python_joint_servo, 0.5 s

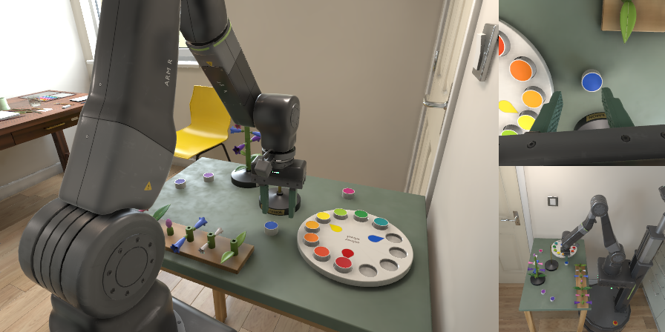R joints -2 34 108 0 38 -9, 447 -50 863, 0 0 -100, -20 98 0, 50. Torso joints 435. Base. Camera -90 -311 1258, 77 48 -43, 51 -86 -3
arm.servo_j([-0.040, 0.595, 1.878, -0.006, 0.667, -0.159])
arm.gripper.move(0.050)
torso.move(0.435)
base.move(0.000, 0.000, 0.000)

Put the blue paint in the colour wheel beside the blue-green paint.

arm.servo_j([-0.083, 0.614, 1.913, -0.005, 0.613, -0.087])
